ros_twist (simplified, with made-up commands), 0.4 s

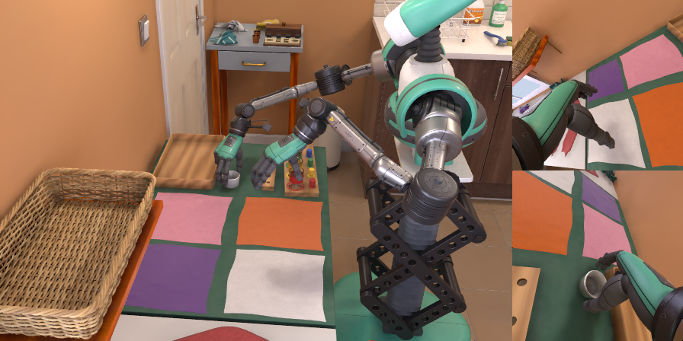R 601 -48 818, 0 0 -100, 44 90 0, 78, tips 15 1 125, 24 94 125, 6 94 125, -10 40 66, -21 39 59. L 426 305 1034, 0 0 -100, -95 -30 0, 96, tips 15 12 123, 21 -106 124, 4 -106 125, -13 -107 122, -28 -104 102. Base. Camera 362 1499 1782, 9 -85 -52, -99 -10 1

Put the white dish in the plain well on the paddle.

right_twist: {linear: {x: 0.000, y: 0.001, z: -0.011}, angular: {x: 0.00, y: 0.00, z: 0.00}}
right_gripper: {position: 0.075}
right_thumb: {thumb_x: 0.000, thumb_y: 0.003, thumb_z: -0.001}
right_index: {index_x: 0.000, index_y: -0.008, index_z: 0.002}
right_middle: {middle_x: 0.000, middle_y: -0.011, middle_z: -0.001}
right_ring: {ring_x: 0.000, ring_y: 0.000, ring_z: 0.000}
right_little: {little_x: 0.000, little_y: 0.000, little_z: 0.000}
left_twist: {linear: {x: 0.000, y: 0.000, z: 0.000}, angular: {x: 0.00, y: 0.00, z: 0.00}}
left_gripper: {position: 0.096}
left_thumb: {thumb_x: 0.000, thumb_y: 0.000, thumb_z: 0.000}
left_index: {index_x: 0.000, index_y: 0.000, index_z: 0.000}
left_middle: {middle_x: 0.000, middle_y: 0.000, middle_z: 0.000}
left_ring: {ring_x: 0.000, ring_y: 0.000, ring_z: 0.000}
left_little: {little_x: 0.000, little_y: 0.000, little_z: 0.000}
cmd_vel: {linear: {x: 0.000, y: 0.000}, angular: {z: 0.000}}
